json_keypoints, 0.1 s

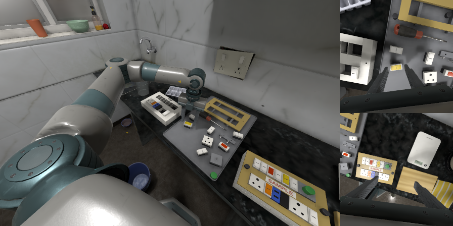R 440 -383 1090, 0 0 -100, 0 -100 0, 128. L 533 186 898, 0 0 -100, 13 -99 0, 57. Base. Camera 123 44 1386, 59 39 -71, 55 -84 0
{"right": {"points": [440.3, -383.0, 1209.6, 440.0, -309.1, 1089.6, 440.0, -457.1, 1089.6]}, "left": {"points": [533.2, 186.5, 1018.1, 538.1, 148.1, 898.1, 527.9, 224.8, 898.2]}, "base": [0.0, 0.0, 0.000]}

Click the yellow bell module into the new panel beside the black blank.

{"left": {"points": [534.8, 188.6, 1009.9, 539.7, 150.3, 889.9, 529.4, 226.9, 889.9]}, "base": [-0.1, 0.0, 0.000]}
